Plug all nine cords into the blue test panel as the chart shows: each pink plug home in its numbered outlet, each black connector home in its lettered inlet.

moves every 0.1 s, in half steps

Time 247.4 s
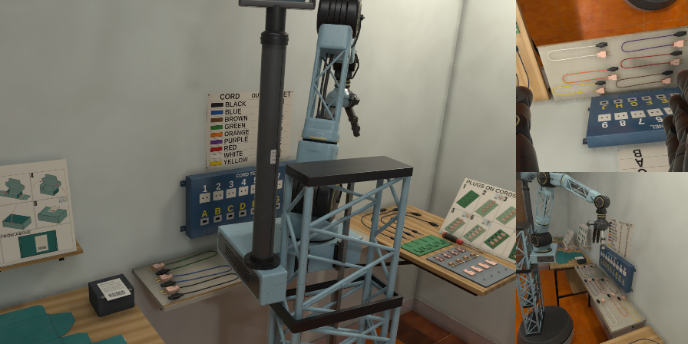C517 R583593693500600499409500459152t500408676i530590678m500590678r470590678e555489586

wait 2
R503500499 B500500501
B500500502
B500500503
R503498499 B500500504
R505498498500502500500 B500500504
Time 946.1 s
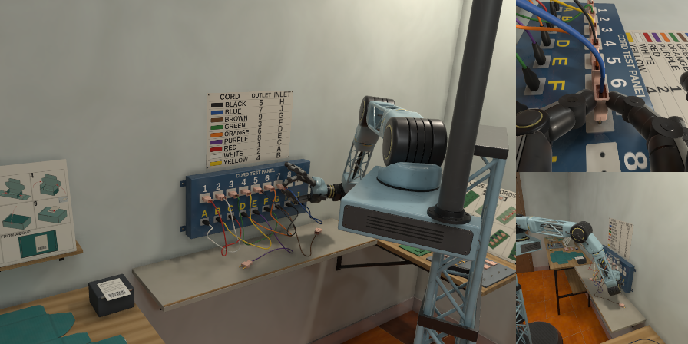C517 R539660716402490485509401507007t500483675i530594676m500513678r470594677e612567668

Rt500510496i500501500m500484493
Rt500512495m500480491r500501500
Rt500515494m500477489
Rt500517493m500474487
R497500501500504500500t500520491m500469483
R495500504500508500500t500521490m500468482
R494500506500512500500
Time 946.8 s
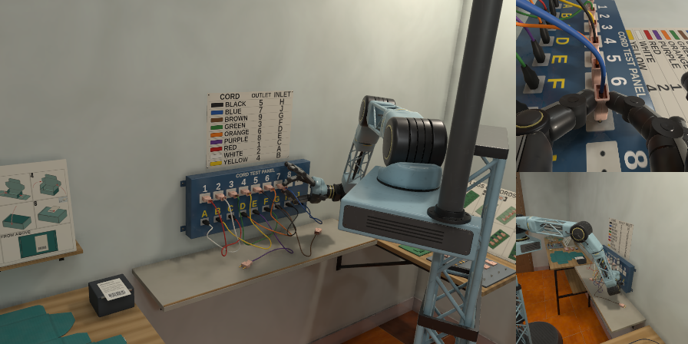C517 R538660717401490487509401506006t500484675i530595676m500512678r470595677e612567668

R493500508500514500500r500500499
R493498508500512500500
R493498508501510498500
R491500511
R488500514500504500500
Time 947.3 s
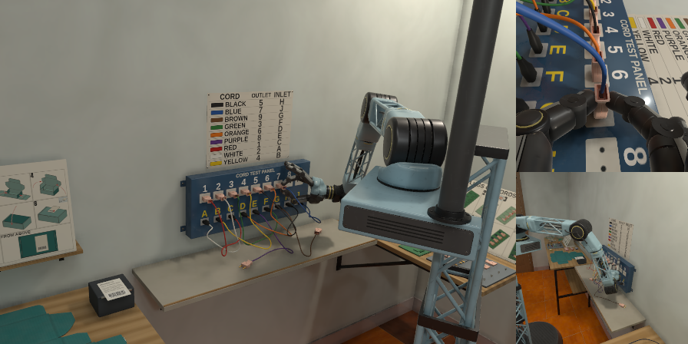C517 R537660718401490496509401505005t500484675i530595676m500512677r470595676e613564668

R484500516
R487500516
R488498514
R491498511
R494498511
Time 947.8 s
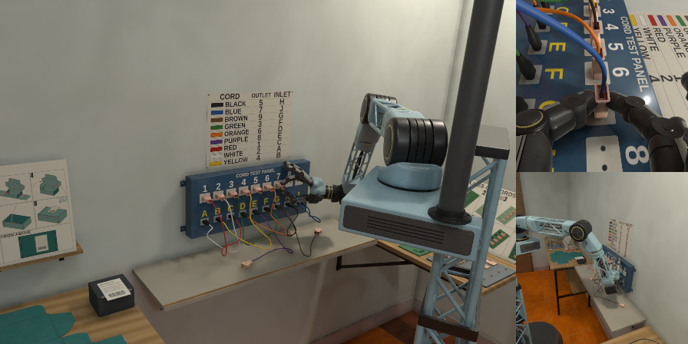C517 R537661719401490496510401505005t500484674i530595676m500512677r470595676e612565668

hold
R492498510
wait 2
R494498506t500512495m500479491
R495498504t500502499m500496499
Rt500499500m500501500
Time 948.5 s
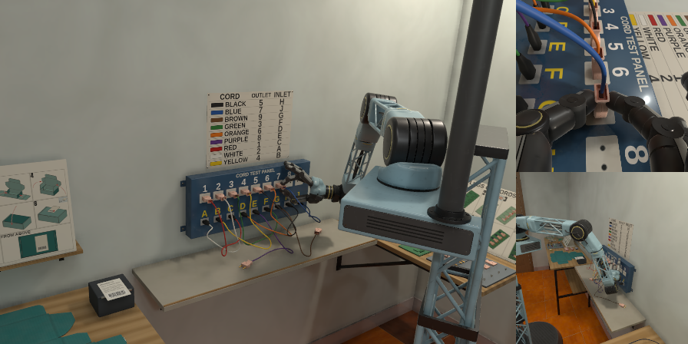C517 R537661719401490497510401505007t500483675i530595676m500513678r470595676e613564668

hold
hold
R501500503t500499500m500500499
R521502503t500496500m500503500
R546502503501500498500t500491500i500513493m500509500r500513493
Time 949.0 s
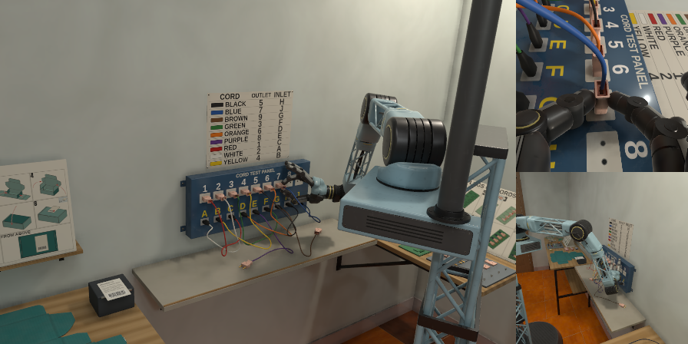C517 R539661720401490497509401505013t500480675i530595676m500517678r470595676e613565668

R569488499505504491500t500491501i500517491m500511500r500520489
R581472494510508482500t500495501i500517490m500507500e542422491
R581458490512510475500i500516489r500514490
R580454492512510470500i500513490r500511491
R576456494516510468500i500510492m500499500r500509493
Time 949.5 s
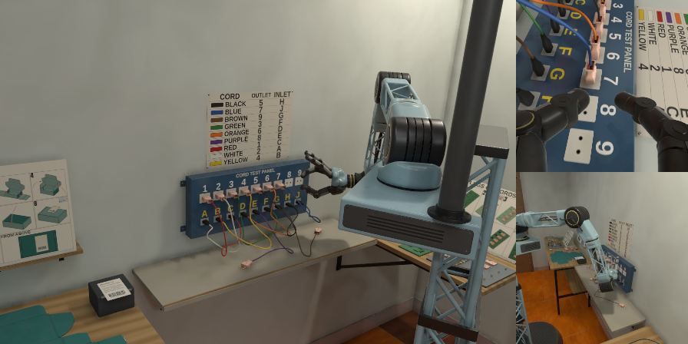C517 R561653719401510506490401495028t500473676i530620661m500525678r470620661e622544665

R575462496517510466500i500507495
R572472499517510468500r500503498
R564486504519510469500r500501499
R557502509519510469500
R552510513522510469500
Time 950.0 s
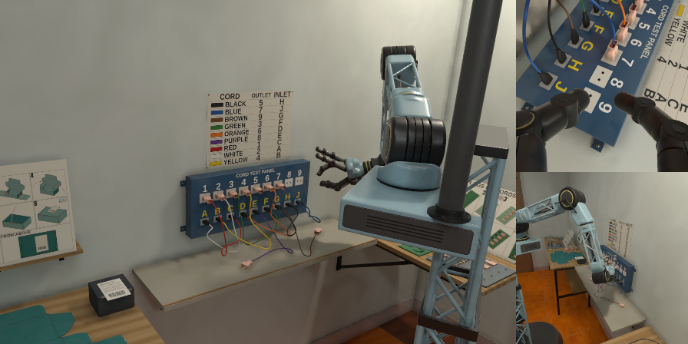C517 R579649720409536520461410481027t500474676i530625657m500524678r470624657e622521658

R550516514524508470500
R547522514523508471500
R547526514521510470500
R547526514521510470500e499478490
R546522516524510470500
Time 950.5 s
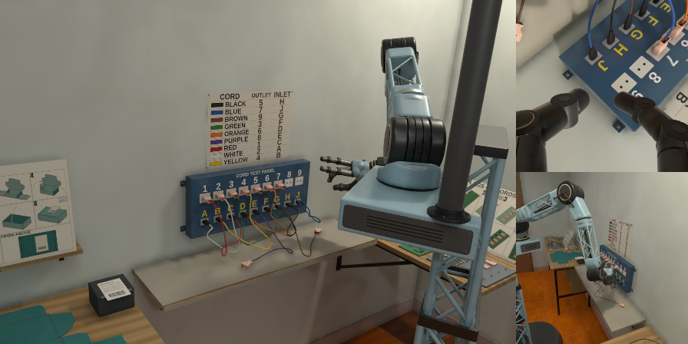C517 R592656724423553536437430468027t500474676i530625657m500524678r470624657e621515656

R547524514524510470500
R543528513524510470500
R539532512521510470500
R533540511521514470500
R525548509519516469500
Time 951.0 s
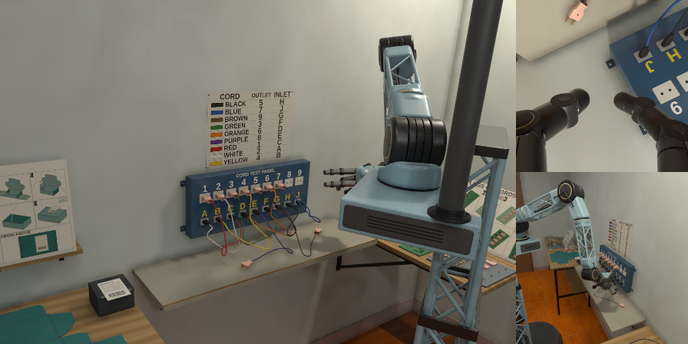C517 R604665728443562555418457463027t500474676i530625657m500524678r470624657e618514656

R512562502515520469500
R497574496510522469500
R484582491506524473500
R473586487504526477500
R468586484501526478500
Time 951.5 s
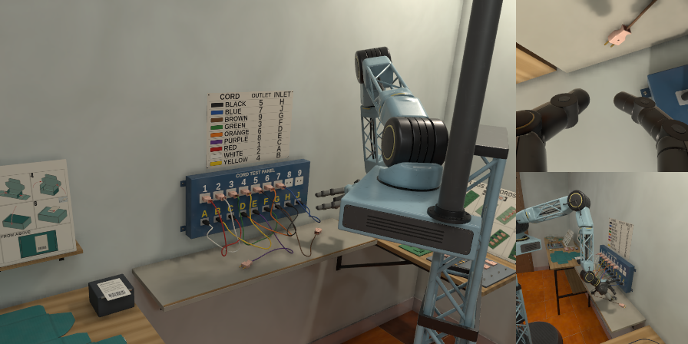C517 R602686727471568567404481478027t500474676i530625657m500524678r470625657e601525661

R467586486501526478500
R469584490502522480500
R472582493502518485500e407578503
R475572504501512489500e435574503
R476562514t500498500m500502500e460562503
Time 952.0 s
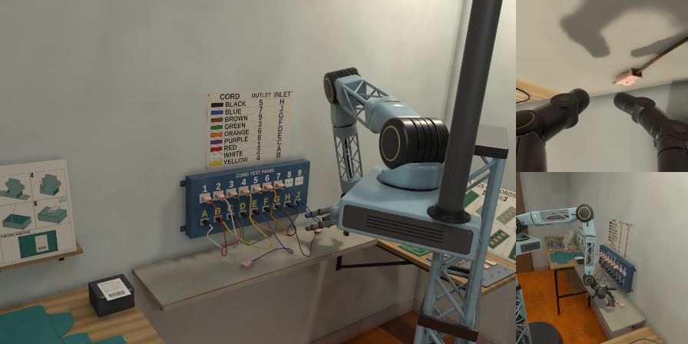C517 R596705726490571570401494492027t500474676i530625657m500524678r470625657e577544663

R471544523t500496500m500504500e474548502
R465526531e478530499
R463514534e483514498
R465508533
R468506528
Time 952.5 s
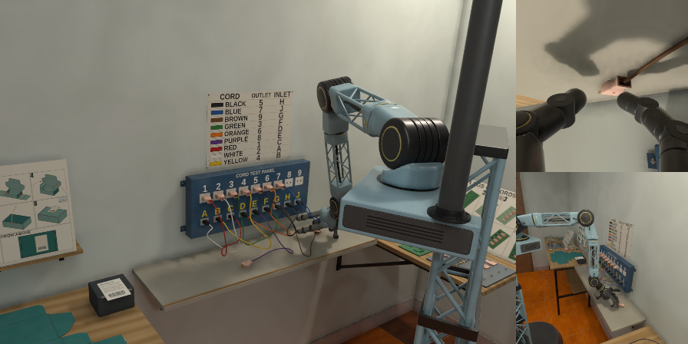C517 R587713735491571570400495493034t500470676i530625657m500528678r470625657e572552663

R474504522
R484504512
hold
hold
hold
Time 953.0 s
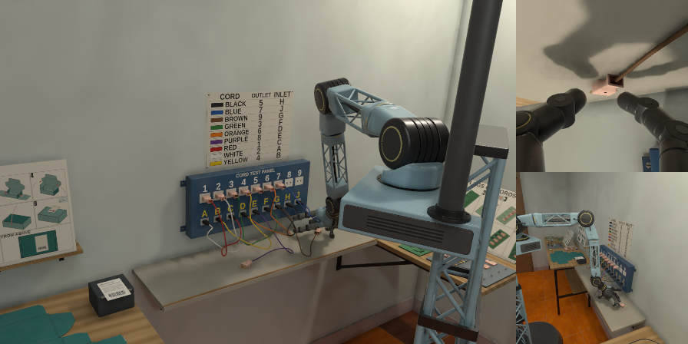C517 R584714737491571570400495493035t500470676i530625657m500528678r470625657e570553663

R493502508498502499500t500498500m500502500
R486506513496504498500
R484510512497504496500
R486514508
R490518506
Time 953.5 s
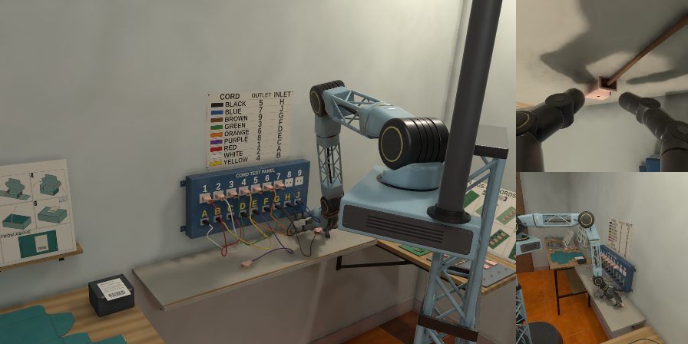C517 R581716740494572569400497495038t500468676i530625657m500530678r470625657e566555662

R498518504
R500512500
R500502500
hold
hold
R505502496t500499500
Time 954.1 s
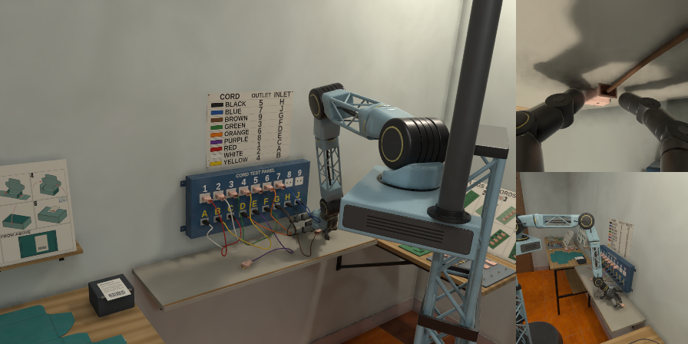C517 R581718740494572570400497495038t500468676i530625657m500530678r470625657e565558662

R510504494t500501500m500499500
Rt500504500m500496500
hold
Rt500504500m500496500
Rt500504500m500496500
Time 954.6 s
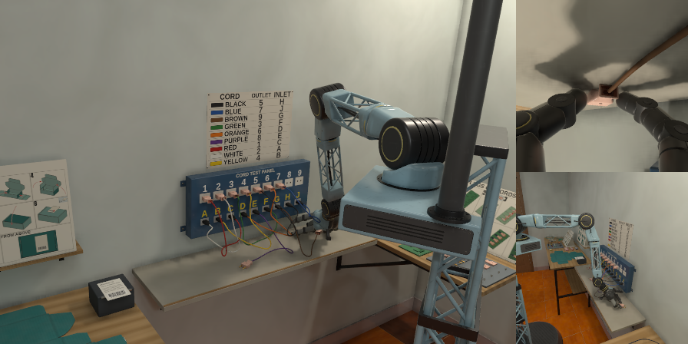C517 R583718740494572570400497495032t500471676i530625657m500526678r470625657e566558662

Rm500496500
Rt500504500m500496500
Rt500504500m500496500
Rt500504500m500496500
Rt500500501m500499500
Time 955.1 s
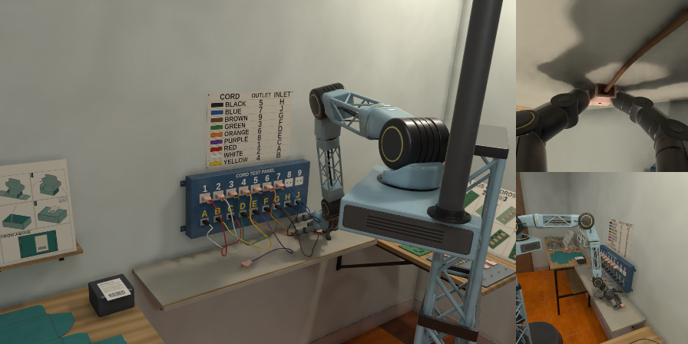C517 R583718740495572570400497495024t500474676i530625657m500522678r470625657e566558662

Rt500508498i500498502m500488496r500497503
Rt500516494i500495505m500476490r500493506
R500504500t500523490i500492506m500468484r500493506
Ri500492507m500474487r500492506
Rt500522491i500492506m500473487r500492506
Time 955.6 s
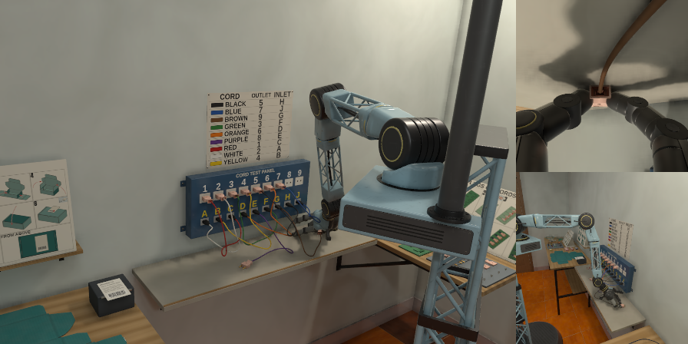C517 R582718740494572570400497495014t500478674i530619661m500515676r470618663e566558662

Ri500492506r500492506
Ri500492506m500472487r500492505
Ri500492506r500492505
Rt500520492r500492505
Ri500492506m500471486r500492505
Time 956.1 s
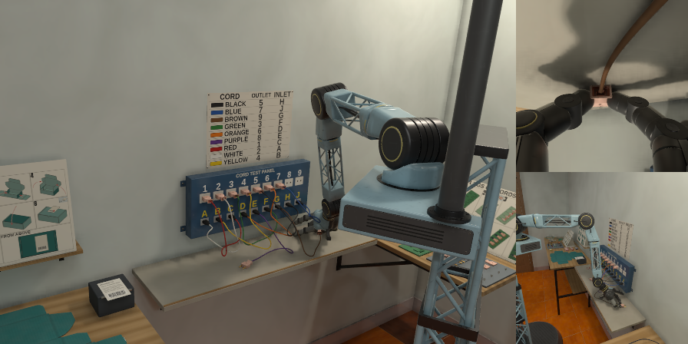C517 R582718740493572569400496495014t500479674i530616664m500516676r470606671e567558663

Rr500492504
hold
R501500498
R502488496r500496502
R507478492
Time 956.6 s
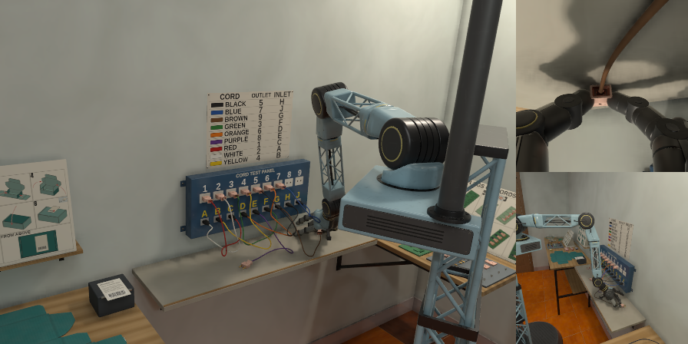C517 R583717739493572569400496495014t500479674i530612667m500516676r470597675e568556662

R518476485
R526484478t500515494i500497502m500478490r500498501e511480501
R528490479t500509497i500497502m500486495r500497501e519484503
R522494485t500507498m500489496
R513498489t500508498r500499500
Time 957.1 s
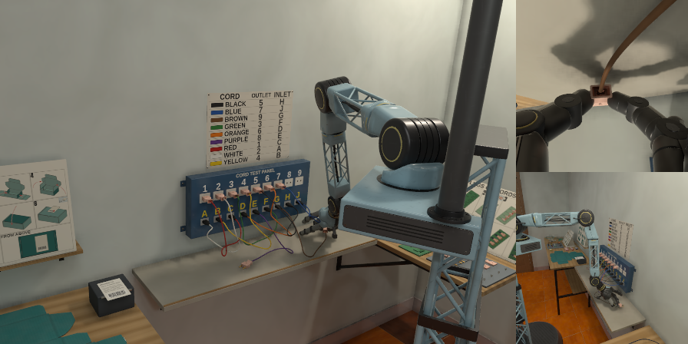C517 R588713735494572569400497495015t500478675i530607671m500516677r470593677e570552663

Ri500500499r500501499
hold
Ri500499500r500502499
R502496501i500494503
R515482502501492503500i500492504
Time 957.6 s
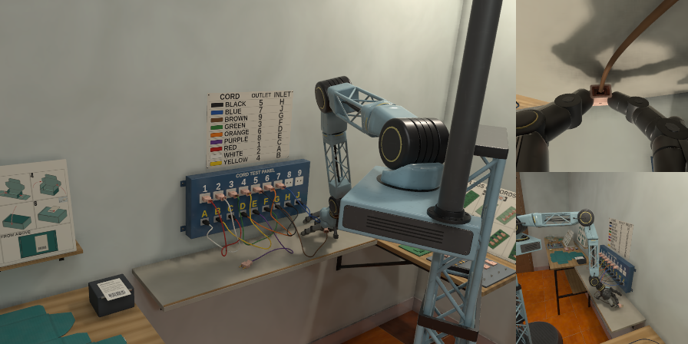C517 R589713734494572569400497495015t500478675i530605672m500516677r470594676e571551663

R532464504503482506500
R548444504505474507500t500510497i500495502m500486495
R554430505506468510500t500512495i500496502m500483493
R545418505506466510500t500514494m500480491
R533408502505468507500t500516493m500476489
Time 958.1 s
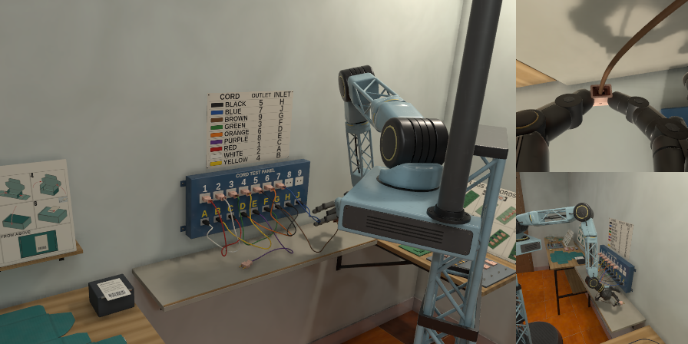C517 R600698735474568569404491472014t500479675i530596676m500517677r470594676e592539665

R513400501502470505500t500518493m500473487e560418483
R499398497501474503500t500519492i500499500m500470485e542414478
R493398496499478502500
R486402492499478502500t500520491m500469484
R475406484500480500500
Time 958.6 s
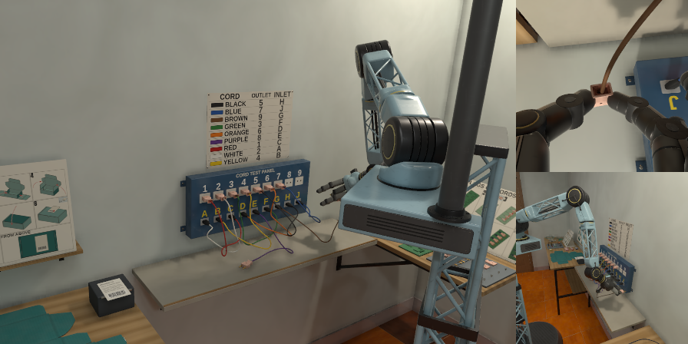C517 R599671734458567561413490451013t500480674i530594676m500516677r470594676e601517658

R463410475500482500500
R448420466499486502500
R438432459499490502500
R432442453500492500500
R428454453500494500500
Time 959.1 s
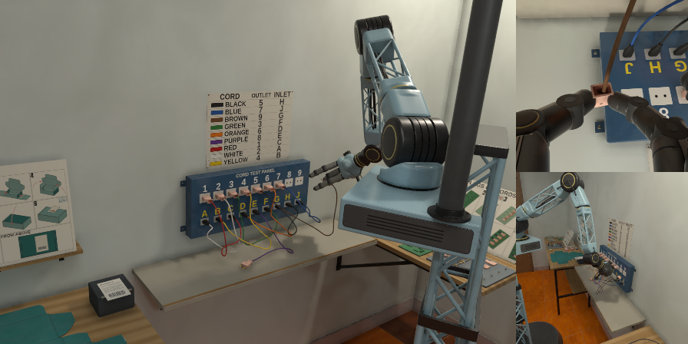C517 R585651725451566557419490442012t500481674i530594676m500516677r470594676e594498648

R425488463498494499500
R427522480497494501500t500516494m500471486e468508500
R441536508t500514495i500499500m500474488r500499501e476528514
R458534530500498500500t500509498i500497501m500482493r500497501e480534519
R470526534t500508498i500498501m500484494r500498501e486530517
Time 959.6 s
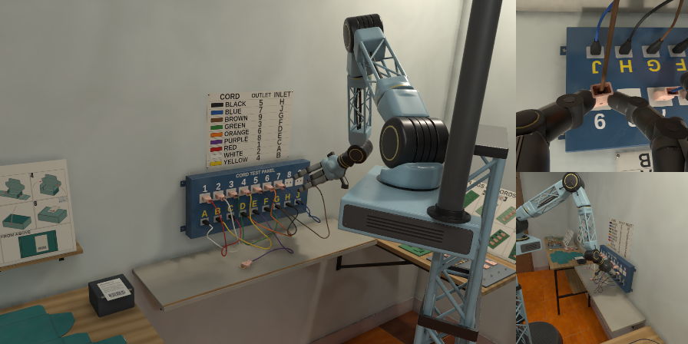C517 R569655723449567554421489439013t500480675i530593676m500516678r470594677e586500647

R478518527t500510496i500501500m500481491r500499500
R490510515t500512495m500483492r500502499
R497502505t500513495m500484492
Rt500497503i500531480m500507505r500532480
Rt500498503m500505505
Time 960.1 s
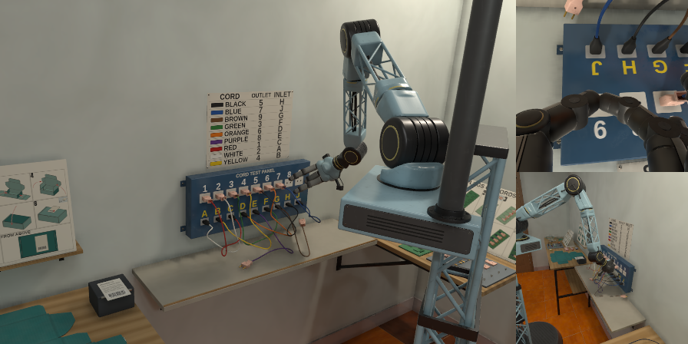C517 R566657727449567554421490439000t500486673i530599674m500505674r470599674e585503649

Rt500500502m500504504
Rt500503501m500499502
Rt500504501
Rt500504500m500497500
hold
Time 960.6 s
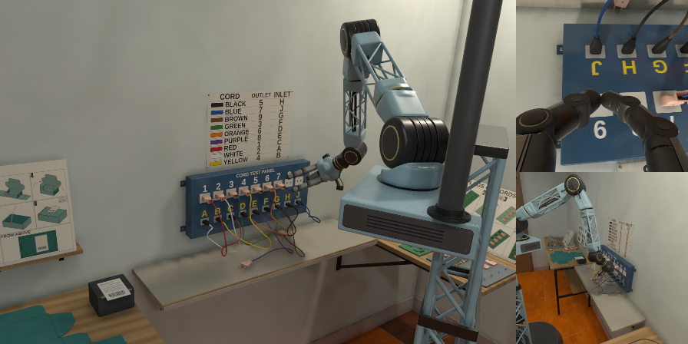C517 R566657727449567554421490439000t500487676i530624657m500508679r470624657e585503649

Rt500509496i500497503m500485493r500497503
Ri500493506r500493506
Rt500503499m500494498
Rt500502499i500492506m500495498r500492506
Ri500492506m500496498r500492506
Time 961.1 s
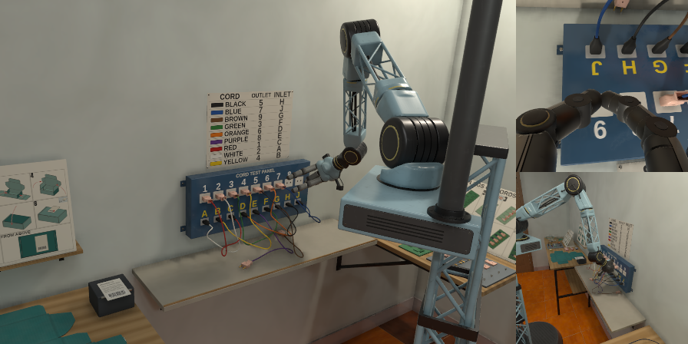C517 R566657727449567554421490439000t500488676i530618663m500507678r470617663e585503649

Rt500502499i500492506r500493505
Ri500494504r500494504
Ri500497502r500497502
hold
Rt500502499
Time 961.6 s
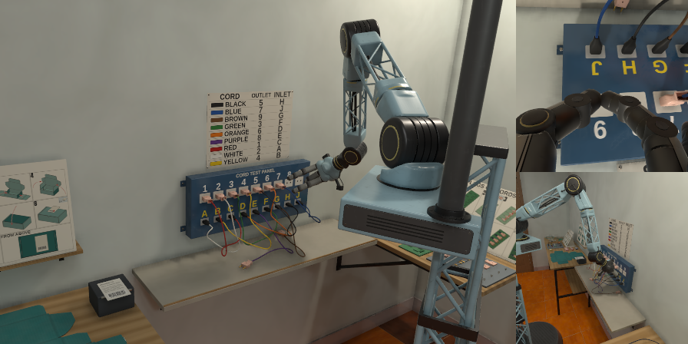C517 R566657727449567554421490439000t500488676i530610668m500507678r470610668e585503649

Ri500501500
hold
R516496500t500500499i500502499m500498499r500502498
R540490497t500497500i500507495m500503500r500508494
R564488496t500493500i500510492m500509500r500513490
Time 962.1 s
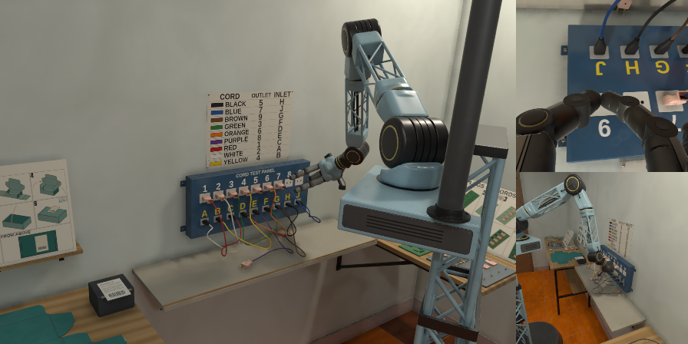C517 R569656727449567554421490439000t500487676i530612667m500508678r470612667e587502649

R578490495t500493500i500510492m500510500r500512491
R586506497502496501500t500495500i500508493r500509493
R589530501504494500500
R589550504504494500500i500503497m500501500
R588560505504492500500
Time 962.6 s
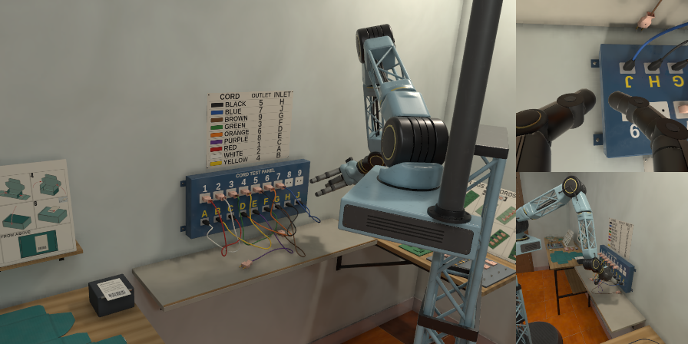C517 R592661726447566554423491436014t500481676i530624658m500518678r470625656e600508654

R573570504504492500500
R552580506504492500500e547584535
R516586509503492499500e528584532
R484584509503492499500
R461578508503494499500
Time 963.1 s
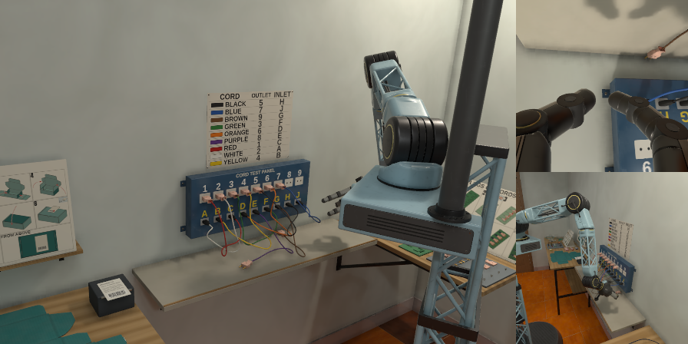C517 R602682728443564551429493430014t500480676i530624657m500518678r470625657e609530663

R452574508500496500500
R450574507500494500500
R452574508501494498500
R452572508501496498500
R452568503500496500500t500499500m500501500
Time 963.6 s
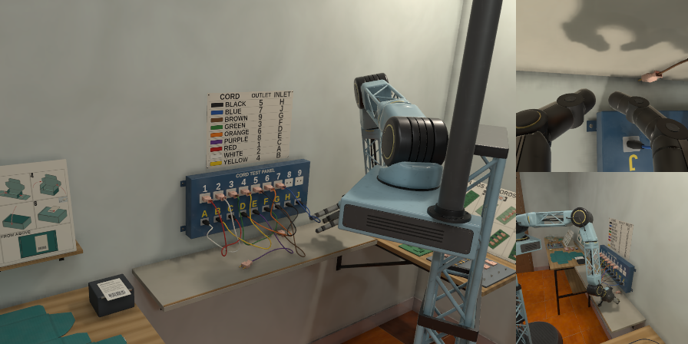C517 R589703730440564548433493426014t500480676i530624657m500518678r470625657e604549667

R454562497t500496500m500504500e485554506
R456554492t500497500m500502500
R454536488t500497500m500503500
R449518485t500494500m500505500
R447506484t500492500m500509500
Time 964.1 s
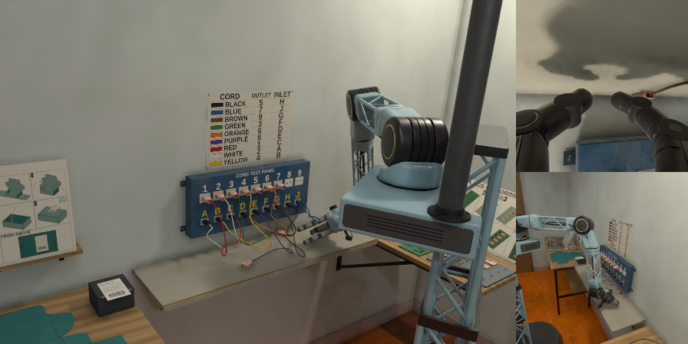C517 R576715728439564547434493425021t500477676i530624657m500521678r470625657e598559668

R449502485t500491500m500509500
R449502485t500494500m500506500
R447502484
R449500485
R449500485
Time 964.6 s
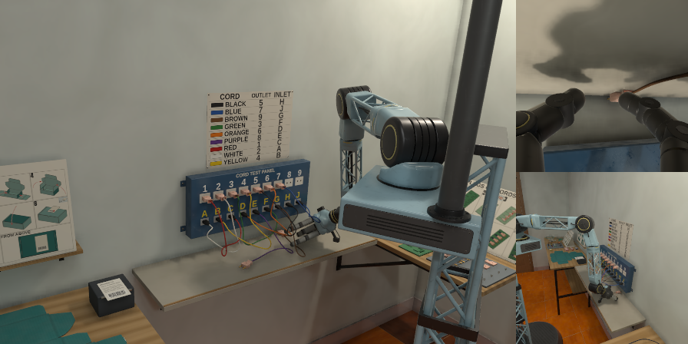C517 R562716725439564547434493425038t500468676i530624657m500530678r470625657e589558667

R447500484
R447500484e477496496
R450500486e475496495
R458500488e475498495
R468500492
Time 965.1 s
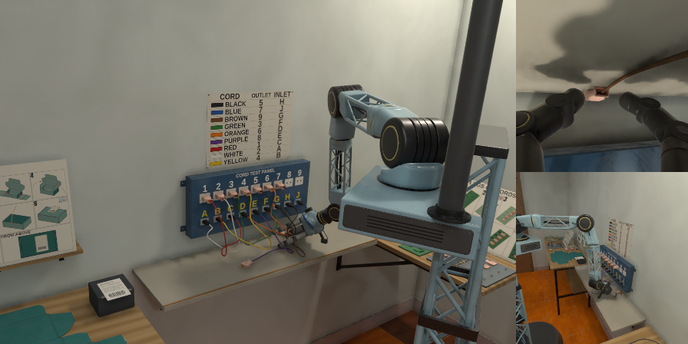C517 R549716721439564547434493425038t500468676i530624657m500530678r470625657e582558666

hold
hold
hold
hold
hold
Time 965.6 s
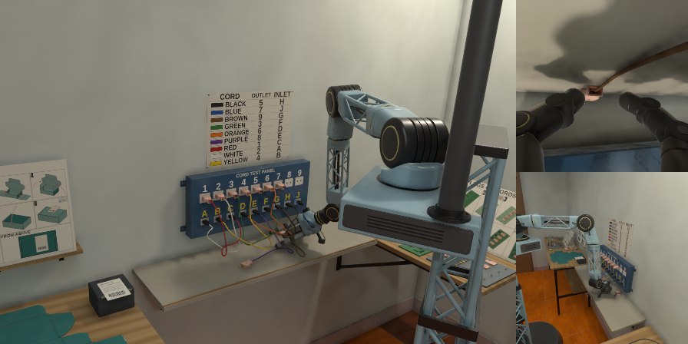C517 R547716721439564547434493425038t500468676i530624657m500530678r470625657e581558666

hold
hold
R492504507501504498500
R484508516499506497500
R479510521499508497500
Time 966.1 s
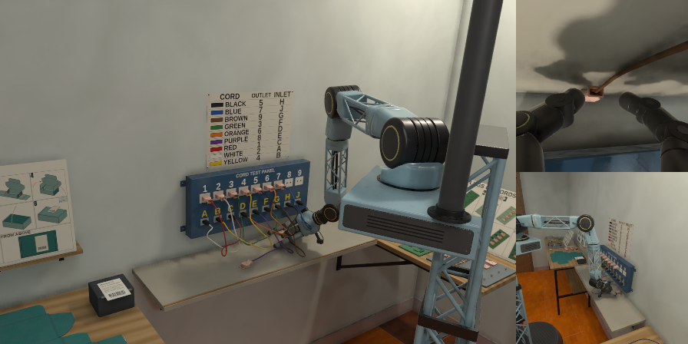C517 R545717722441565549432494427038t500468676i530624657m500530678r470625657e579558666

R482508520499508497500
R485506519499506497500
R487506520
R489504519501502498500
R492504518t500499500
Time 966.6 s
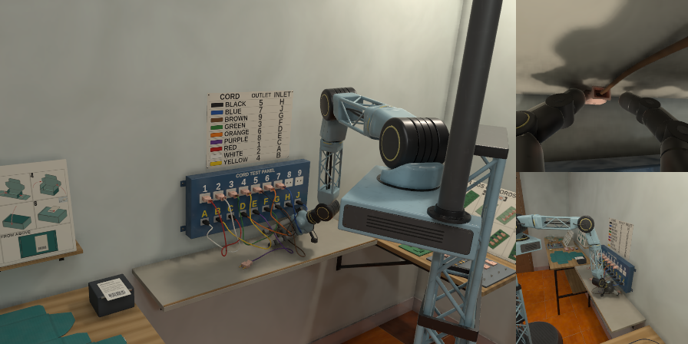C517 R541718728444565551429495430038t500469676i530624657m500530678r470625657e575560665

hold
hold
R499502502t500498501
Rt500497501
hold
R505504503
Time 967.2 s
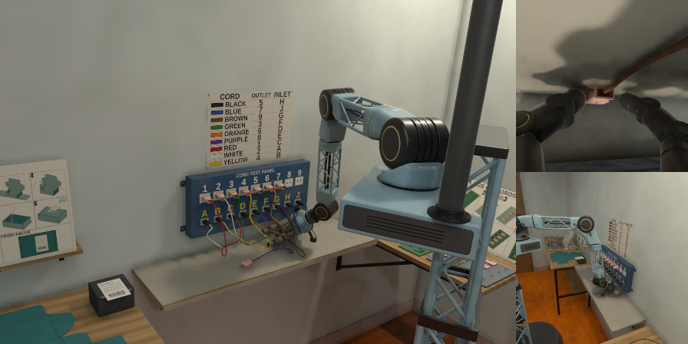C517 R541719729445565552429496430037t500469675i530624657m500530678r470625657e575561665

R511504506t500500501m500498500
R510504503t500504501m500495500
R506504501
Rt500504500m500495500
Rt500505500m500495500
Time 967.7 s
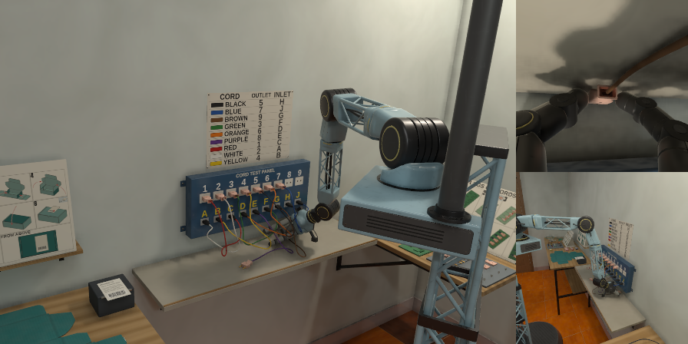C517 R542718730445565552429496430029t500473676i530624657m500525678r470625657e576561665

Rt500505500m500495500
Rt500505500m500495500
Rt500506500m500495500
Rt500506500m500495500
Rt500505498m500494498r500499501
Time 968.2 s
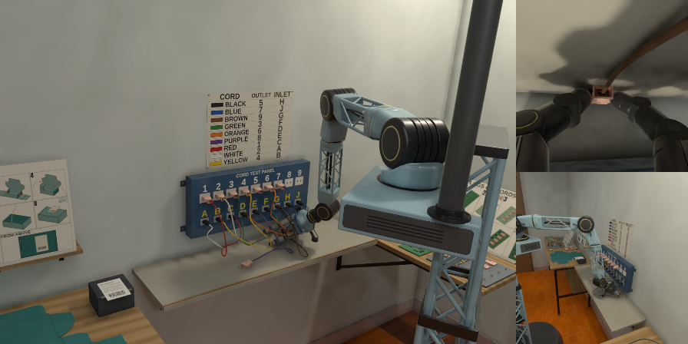C517 R543718730445565552429496430020t500476677i530624657m500520679r470625657e576561665

Rt500512495i500495504m500482492r500496503
Rt500520491i500493506m500470485r500492506
Rt500522490i500493506m500469484r500492507
Rt500522491i500492506m500469485r500492506
Ri500492506r500492506
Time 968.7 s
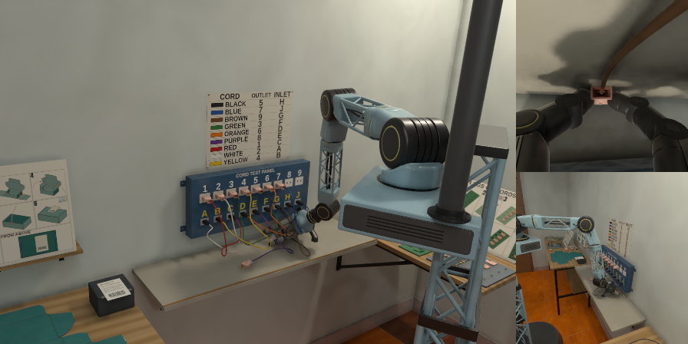C517 R542719730445565551429495430014t500479675i530621660m500516677r470617664e576561665

Rr500492506
Ri500492506r500492505
Rr500492505
hold
Ri500492506r500493504
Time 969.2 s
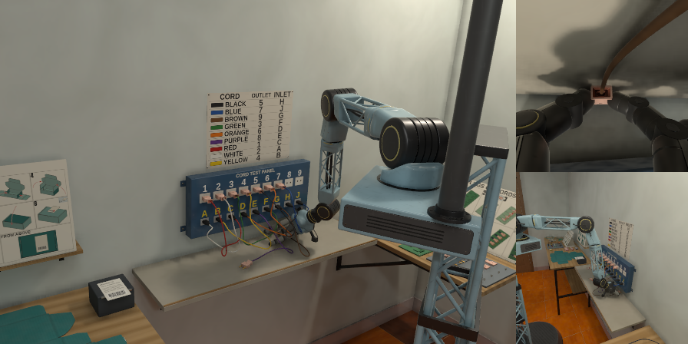C517 R542719730444566551429494430014t500479675i530618662m500516677r470605672e577561665

hold
hold
R503502499r500497501
R511500492
R520496484i500492506r500498501
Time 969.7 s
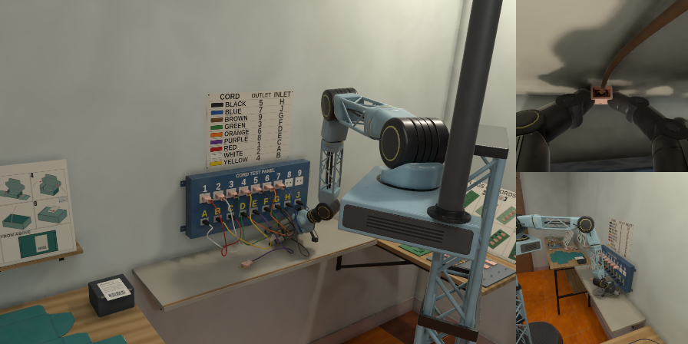C517 R543718729444566551429494430014t500480675i530616664m500517677r470598675e577560665

R529492477i500492505r500496501
R530490475i500492505
R525490480i500492505r500497501e519488503
R519492483i500492505e517488502
R512494491t500516494i500492505m500476490r500499501e504492500
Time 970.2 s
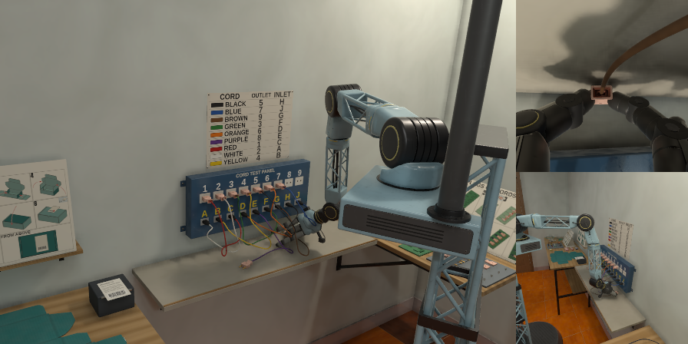C517 R550716724445566551429495430014t500480675i530605671m500517677r470595676e580557666

Rt500510496i500491504m500484494r500497502
Rt500509497i500493503m500487495r500498501
Ri500495502m500486495r500499500
Rt500511496i500496502m500483493r500501499
Rt500514495i500497501m500479491r500502499
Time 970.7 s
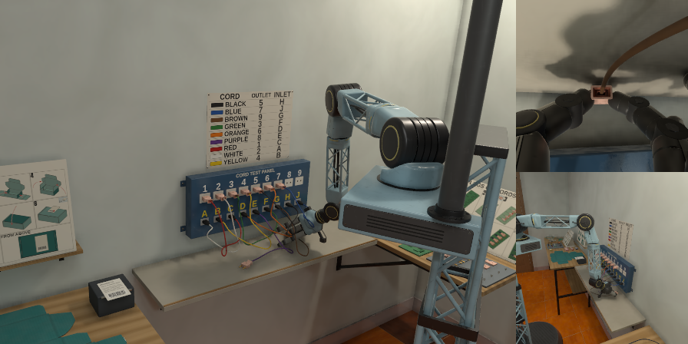C517 R550716723445566551429495430015t500479675i530596675m500517677r470593677e580556666

Rt500516493m500476489
R504500500t500519492m500471486
R521500507t500521491m500468484
R541498513499498502500
R558496519m500469484
